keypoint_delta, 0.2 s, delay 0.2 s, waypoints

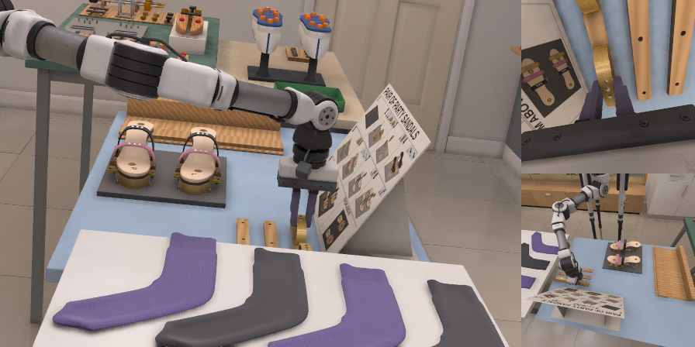R 155 642 1536, 0 100 1, -100 0 -3, 17. Base. Camera 687, 4 34 94, 99 -12 0

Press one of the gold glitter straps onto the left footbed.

R473457523491500505511500495 B501500500
